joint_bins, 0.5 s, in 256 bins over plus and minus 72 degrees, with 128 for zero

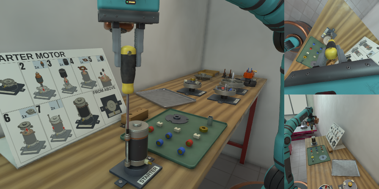R joints -42 10 69 0 101 96, 560 456 287, 0 0 -100, 81 59 0, 30. Camera 387 825 339, 34 -90 -29, -93 -36 3

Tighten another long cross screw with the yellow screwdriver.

128 128 128 128 129 222 53
